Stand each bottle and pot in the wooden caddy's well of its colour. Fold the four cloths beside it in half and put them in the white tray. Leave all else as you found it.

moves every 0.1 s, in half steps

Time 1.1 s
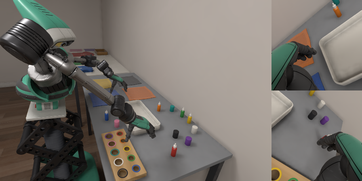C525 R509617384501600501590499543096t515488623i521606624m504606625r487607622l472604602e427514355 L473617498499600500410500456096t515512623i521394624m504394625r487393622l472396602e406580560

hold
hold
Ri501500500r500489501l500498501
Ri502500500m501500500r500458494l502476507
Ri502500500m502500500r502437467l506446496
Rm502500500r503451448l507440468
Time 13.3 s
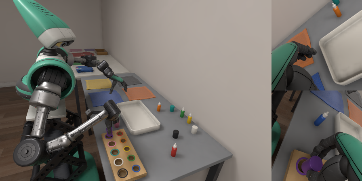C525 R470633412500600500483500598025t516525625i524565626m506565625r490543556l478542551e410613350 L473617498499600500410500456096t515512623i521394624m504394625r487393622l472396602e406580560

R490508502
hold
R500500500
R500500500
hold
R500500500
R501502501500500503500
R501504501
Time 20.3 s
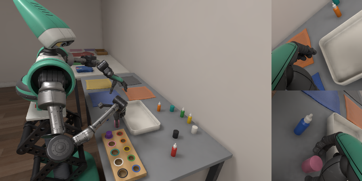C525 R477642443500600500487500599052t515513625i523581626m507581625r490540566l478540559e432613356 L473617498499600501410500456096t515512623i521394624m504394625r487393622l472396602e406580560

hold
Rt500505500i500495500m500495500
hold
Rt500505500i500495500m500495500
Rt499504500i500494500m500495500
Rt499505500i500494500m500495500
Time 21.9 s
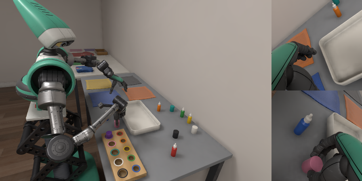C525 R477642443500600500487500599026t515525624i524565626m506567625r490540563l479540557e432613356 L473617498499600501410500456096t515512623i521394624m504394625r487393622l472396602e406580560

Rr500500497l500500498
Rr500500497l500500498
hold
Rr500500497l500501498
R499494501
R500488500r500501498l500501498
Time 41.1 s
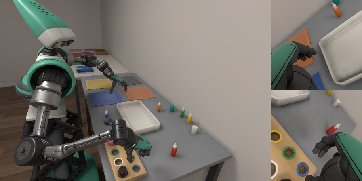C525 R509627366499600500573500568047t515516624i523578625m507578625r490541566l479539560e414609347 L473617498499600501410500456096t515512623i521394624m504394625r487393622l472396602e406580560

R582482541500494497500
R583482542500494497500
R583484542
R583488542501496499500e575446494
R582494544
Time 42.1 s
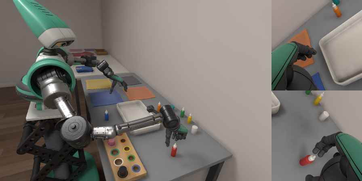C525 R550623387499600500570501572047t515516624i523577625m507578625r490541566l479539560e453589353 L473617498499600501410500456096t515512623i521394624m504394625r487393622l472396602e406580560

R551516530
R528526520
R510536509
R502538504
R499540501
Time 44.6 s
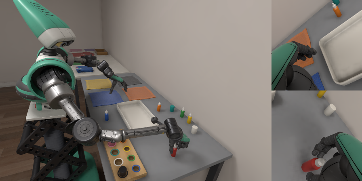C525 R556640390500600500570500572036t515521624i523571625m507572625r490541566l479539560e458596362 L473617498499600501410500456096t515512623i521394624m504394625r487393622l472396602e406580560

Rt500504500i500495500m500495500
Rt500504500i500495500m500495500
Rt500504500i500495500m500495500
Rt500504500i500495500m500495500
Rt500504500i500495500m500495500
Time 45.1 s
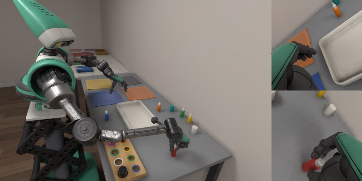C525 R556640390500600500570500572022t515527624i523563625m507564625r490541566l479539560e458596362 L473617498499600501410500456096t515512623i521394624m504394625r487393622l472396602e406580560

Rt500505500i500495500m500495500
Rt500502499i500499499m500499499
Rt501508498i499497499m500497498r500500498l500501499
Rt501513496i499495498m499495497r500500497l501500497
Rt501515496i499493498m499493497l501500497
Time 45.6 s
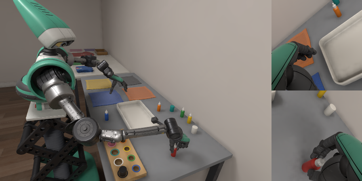C525 R556640390500600500570500572019t515528624i523562625m506562625r490541565l479539559e458596362 L473617498499600501410500456096t515512623i521394624m504394625r487393622l472396602e406580560

Rr500500497l501500497
Ri499492498r500500497l501500497
Rr500500497
Rr500500497l500500498
R500498500
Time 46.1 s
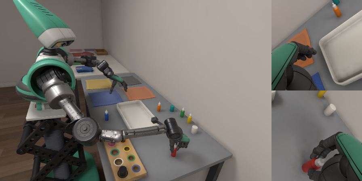C525 R556640390500600500570500572018t515529624i524561626m506562625r491540560l479539554e458596362 L473617498499600501410500456096t515512623i521394624m504394625r487393622l472396602e406580560

R500490500r500501497l500501498
R500480500
R497466500
R490458502r499501498l500501499
R473458506500494500500
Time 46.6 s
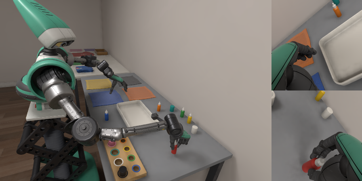C525 R555634391500600500570500572018t515529624i524561626m506562625r490542557l479540552e458594360 L473617498499600501410499456096t515512623i521394624m504394625r487393622l472396602e406580560

R454466510500490500500
R431476514500484500500r500501499l500501499
R415482518501480501500
R408484519501480501500
R408486522500480503500
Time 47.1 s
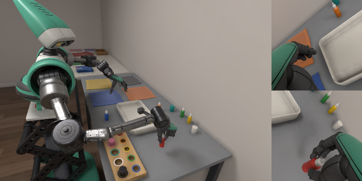C525 R537627394501600500559499581018t515529624i524561626m506562625r490543556l478542551e446590347 L473617498499600500410499456096t515512623i521394624m504394625r487393622l472396602e406580560

R408488525500478503500
R408490528501478501500
R410494532501480501500
R413498537500480503500
R415500542500480503500
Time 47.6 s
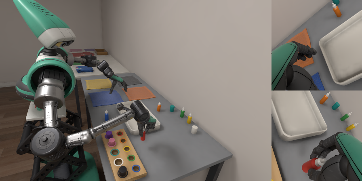C525 R513626402501600500543500590018t515529624i524561626m506562625r490543556l478542551e432596343 L473617498499600500410499456096t515512623i521394624m504394625r487393622l472396602e406580560

R416502546500480503500
R418502547500478503500
R418504547501478501500
R424506542501480501500
R437510538501484501500
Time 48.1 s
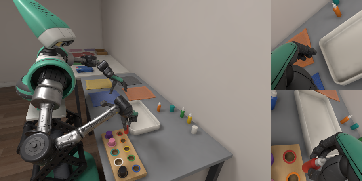C525 R492627413501600500525500597018t515529624i524561626m506562625r490543556l478542551e422602344 L473617498499600500410499456096t515512623i521394624m504394625r487393622l472396602e406580560

R455514529
R471520520
R484520512
R489518509
R493514505i498492497m500494498
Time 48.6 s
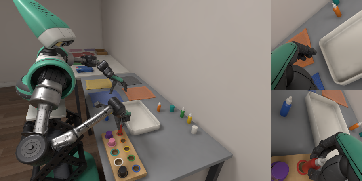C525 R484632419500600500522500598018t515529624i524561626m506562625r490543556l478542551e418604344 L473617498499600501410500456096t515512623i521394624m504394625r487393622l472396602e406580560

R496508502
R499502501
hold
R500500500
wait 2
R500502500
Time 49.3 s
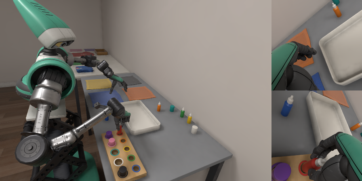C525 R483633419500600500522500598018t515529624i523561625m506561625r490543556l478542551e417605345 L473617498499600501410500456096t515512623i521394624m504394625r487393622l472396602e406580560

R501504499501500499500
R501508499
R500510500
R499512501
R500514500
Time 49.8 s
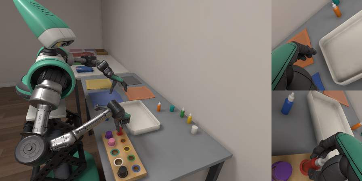C525 R484636419501600501522499598018t515529624i523561625m506561625r490543556l478542551e416605345 L473617498499600501410500456096t515512623i521394624m504394625r487393622l472396602e406580560

R500514500
R500512500
R500510500
R500508500
hold
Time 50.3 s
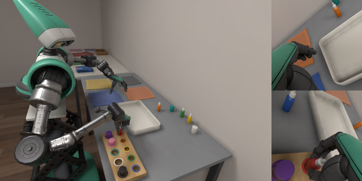C525 R484639419501600501522499598018t515529624i523561625m506561625r490543556l478542551e415606345 L473617498499600501410500456096t515512623i521394624m504394625r487393622l472396602e406580560

hold
hold
Rt500507498i499496498m500497499
Rt500499500i500499500m500499500
Ri500501500m500501500
Rt500499500i500502500m500502500
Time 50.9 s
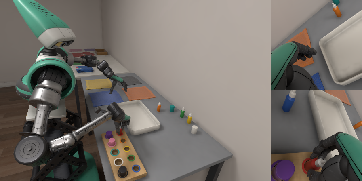C525 R484638419501600501522499598021t515527624i523563625m506562625r490543556l478542551e415606345 L473617498499600501410500456096t515512623i521394624m504394625r487393622l472396602e406580560

Rt500499500i500503500m500503500
Rt500498500i500503500m500503500
Rt500492500i500509500m500509500r500500503l500499503
Rt500491500i500511500m500511500r500499504
Rt500494500r500498507l501498506
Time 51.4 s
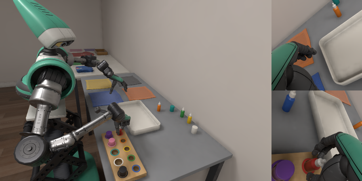C525 R484638419501600501522499598040t515519624i523574625m506573625r490542559l478541553e415606345 L473617498499600501410500456096t515512623i521394624m504394625r487393622l472396602e406580560

hold
Rr500500503l500500503
Rr500500502l500500502
Rr500500502l500500502
hold
Rr500500502
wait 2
R499492499 L496496510
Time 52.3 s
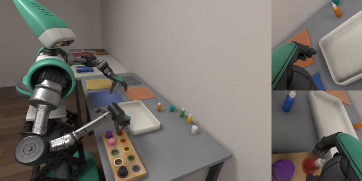C525 R484638419501600501522499598043t514518624i523576625m506576625r490541566l478540559e415606345 L473617498499600501410500456096t515512623i521394624m504394625r487393622l472396602e406580560

R499480499 L493494526500498500500
R499464501 L489492549500496500500
R500452503 L484490566500494500500
R499446504 L482488578500492500500
R495448509500498500500 L481488582500492500500
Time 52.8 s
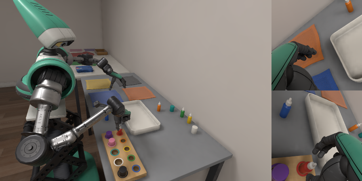C525 R484629419501600501522499598043t514518624i523576625m506576625r490541566l478540559e418604345 L469615512499600500412500452096t515512623i521394624m504394625r487393622l472396602e396579567

R483460525501488501500 L481486582500492500500e434482538
R473474543499476501500 L482486580500492500500e431482535
R466484559499468501500 L482486580500492500500e435482528
R460490569500464500500t501498500i500502500m500502500 L482488583500492500500
R456496573500464500500e566452498 L482488583500492500500
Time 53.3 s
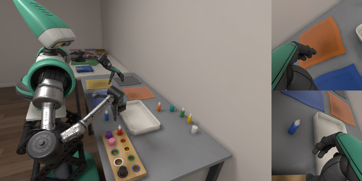C525 R476622431500600500500500600044t515518624i523576625m506576625r490541566l478540559e430598344 L463612533500600500416500446096t515512623i521394624m504394625r487393622l472396602e378575575

R453498573500464500500t500498500e574436499 L481486582500494500500
R453500571501468501500e573448511 L482488578500494500500
R454504569501472501500e563504535 L483488573500492500500
R456506570503472500500e550554558 L483488573500492500500
R456508573503468500500e545572573 L483488579500492500500
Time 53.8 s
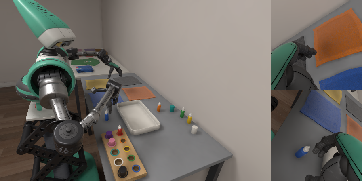C525 R463623449500600499471501596047t515516624i523578625m506578625r490541566l478540559e448594351 L458609554500600500419500441096t515512623i521394624m504394625r487393622l472396602e362571578

R464514559501476501500e532556561 L482486583500492500500
R475524537501488501500 L481486582500492500500
R487532518 L482488575501494499500
R496536504501498499500 L485488565501494499500
R499540499 L489490549
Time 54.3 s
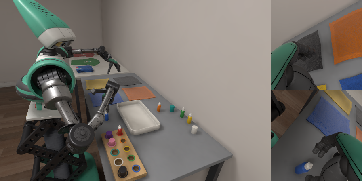C525 R457630459500600500460500592047t515516624i523578625m506578625r490541566l478540559e451603360 L453605574500600500423500436096t515512623i521394624m504394625r487393622l472396602e351568577

R500540500 L493494532500496500500
R500538500 L497498516
R499532499 L499500507
R500524497
R500516500
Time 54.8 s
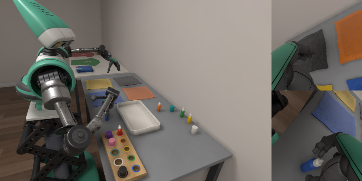C525 R458639458500600500460500592047t515516624i523578625m506578625r490541566l478540559e448604358 L452605579500600500424500435096t515512623i521394624m504394625r487393622l472396602e349567577

R500508500
hold
hold
R497500500
Rt500503500i500497500m500497500
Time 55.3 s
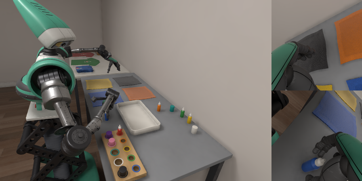C525 R457640458500600500460500592047t515516624i523578625m506578625r490541566l478540559e447605358 L452605579500600500424500435096t515512623i521394624m504394625r487393622l472396602e349567577

Rt500505500i500495500m500495500
Rt500505500m500495500
Rt500504500i500495500m500495500
Rt500504500i500495500m500495500
Rt500504500i500495500m500495500
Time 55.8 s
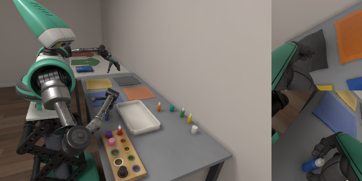C525 R457640458500600500460500592032t515523624i523569625m506569625r490541566l478540559e447605358 L452605579500600500424500435096t515512623i521394624m504394625r487393622l472396602e349567577

Rt500504500i500495500m500495500
Rt500504500i500495500m500495500
Rt500504500i500495500m500495500
Rt500504500i500495500m500495500
Rt500504500i500495500m500494500
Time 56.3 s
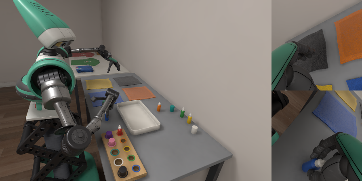C525 R457640458500600500460500592020t515527625i524562626m506563626r490541566l478540559e447605358 L452605579500600500424500435096t515512623i521394624m504394625r487393622l472396602e349567577

Rt500499500i500495500m500500499
Rt500506498i500498499m500498498r500500499
Rt501512497i499497499m500496498r500500497l500500498
Ri499497498l501500497
Rm500495498r500500497
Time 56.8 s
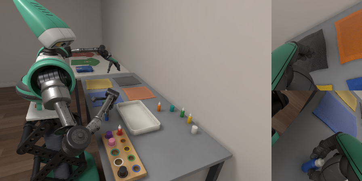C525 R457640458500600500460500592018t515529624i524562625m506562626r490541563l479540557e447605358 L452605579500600500424500435096t515512623i521394624m504394625r487393622l472396602e349567577

Ri499495498m500494498r500500497l501501498
Rr500500497l500500498
Rr500500497l500500498
R500498500
R500492500r500501497l500501498
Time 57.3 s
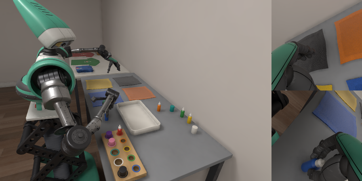C525 R457640458500600500460500592018t516529624i523562625m506562625r490541560l479540554e447605358 L452605579500600500424500435096t515512623i521394624m504394625r487393622l472396602e349567577

R500482500
R500468500
R503456497t500511498i499494499m500494498r499501498l500501498
R514452494500502500500t500511497
R526456486500506500500
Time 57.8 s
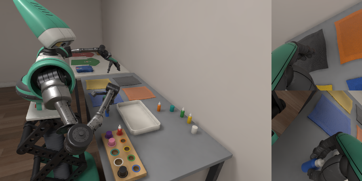C525 R459630457501600500461500592018t515529624i523561626m506562626r490542556l478542551e450603358 L452605579500600500424500435096t515512623i521394624m504394625r487393622l472396602e349567577

R548464473499512501500r500501499
R567472464499518501500
R577476459500520500500
R577478456500522500500
R574482448500522500500
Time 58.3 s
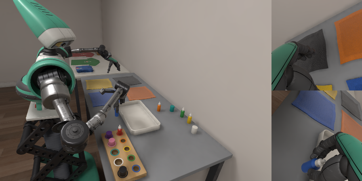C525 R477623448500600500477500597018t515529624i523561626m506562626r490543556l478542551e450594353 L452605579500600500424500435096t515512623i521394624m504394625r487393622l472396602e349567577

R569486441500522500500e483464468
R563490433500522500500e476462467
R557496427499522499500e470466468
R554498425499524499500e466484475
R551500422500524500500t501513497i499494498m500493497e465510485
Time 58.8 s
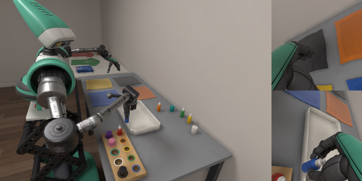C525 R494621429500600501498499600018t515529624i523561626m506562626r490543556l478542551e443586344 L452605579500600500424500435096t515512623i521394624m504394625r487393622l472396602e349567577

R544500418499522501500t501514496i499493497m500492497e464528492
R536504414497520500500e463534496
R530506412497518500500
R525506409497516500500
R523506408497516500500
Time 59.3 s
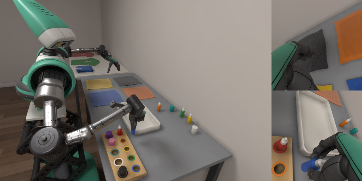C525 R503622406500600501516499599018t515529624i524561625m507562626r490543556l478542551e433595343 L452605579500600500424500435096t515512623i521394624m504394625r487393622l472396602e349567577

R522508410497518500500
R518508408499516501500
R513510407500514500500
R508512408499512499500
R503512409497510500500
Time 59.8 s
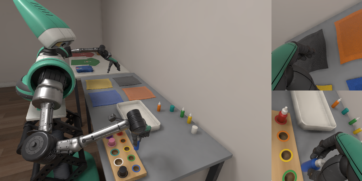C525 R508625381501600501529499596018t515529624i524561625m507562626r490543556l478542551e426600343 L452605579500600500424500435096t515512623i521394624m504394625r487393622l472396602e349567577

R501514415499508501500e486498495
R500516425499506501500
R501520445497504500500
R501522463
R500522479
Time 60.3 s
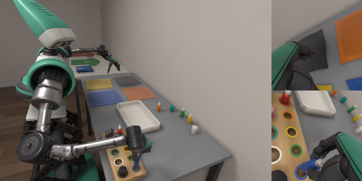C525 R508630366500600500533500594018t515529624i524561625m507562626r490543556l478542551e423600343 L452605579500600500424500435096t515512623i521394624m504394625r487393622l472396602e349567577

R501520487
R501514490
R500508494
R500504497
hold
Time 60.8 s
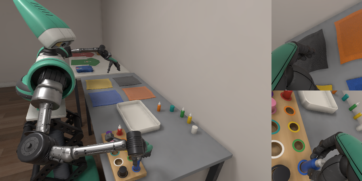C525 R508633364500600500533500594018t515529624i524561625m507562626r490543556l478542551e422601343 L452605579500600500424500435096t515512623i521394624m504394625r487393622l472396602e349567577

hold
hold
R499502501498500496500
R497504503497500492500
R497504503
R499502501
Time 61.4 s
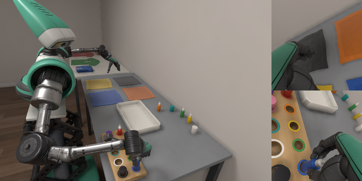C525 R508633364504600498533500594018t515529624i524561625m507562626r490543556l478542551e421602343 L452605579500600500424500435096t515512623i521394624m504394625r487393622l472396602e349567577

R500506500
R500510500
R500512500
R500512500
R500512500
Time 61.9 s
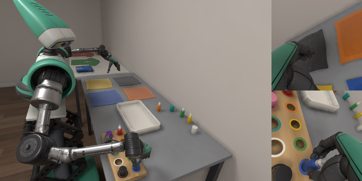C525 R508636364504600498533500594018t515529624i524561625m507562626r490543556l478542551e420603344 L452605579500600500424500435096t515512623i521394624m504394625r487393622l472396602e349567577

R499512501
R499510501
R500508500
hold
hold
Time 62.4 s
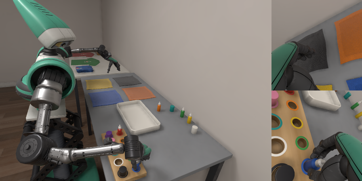C525 R508638364504600498533500594018t515529624i524561625m507562626r490543556l478542551e420603344 L452605579500600500424500435096t515512623i521394624m504394625r487393622l472396602e349567577

Rt501507498i500497499m499496498
Rt500500501i500499500m500499500
Rt500499500i500501500m500501500
Rt500499500i500502500m501502500
Rt500499499i500503500m500503500
Rt500498500i500503500m500503500
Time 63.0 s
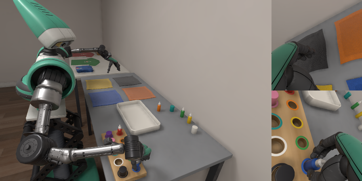C525 R508639364504600498533501594022t516526624i524563625m507564626r490543556l478542551e420603344 L452605579500600500424500435096t515512623i521394624m504394625r487393622l472396602e349567577

Rt500492500i500509500m500510500r500499504l500499503
Rt500491500i500511500m500511500
Rt500494500r500498507l501498506
Rl500499503
Ri500502500r500500503l500500503
